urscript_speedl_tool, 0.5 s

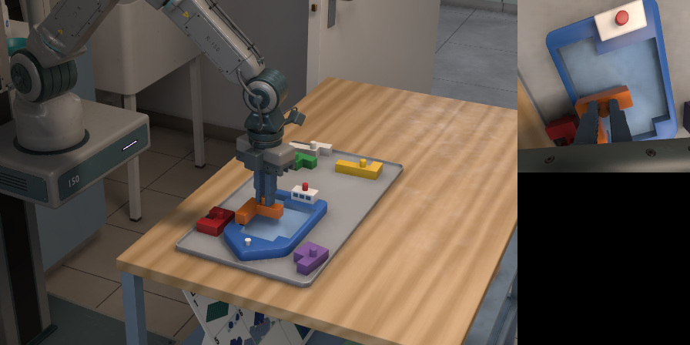R 15 824 1470, 0 100 0, 76 0 -65, 13. Base. Camera 885, 0 46 89, 100 0 0

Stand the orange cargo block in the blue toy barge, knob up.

speedl(in_tool([-0.004, -0.002, 0.028, 0.00, 0.00, 0.00]), a=5)
rq_move(254)
set_base([0.000, 0.000, 0.000])
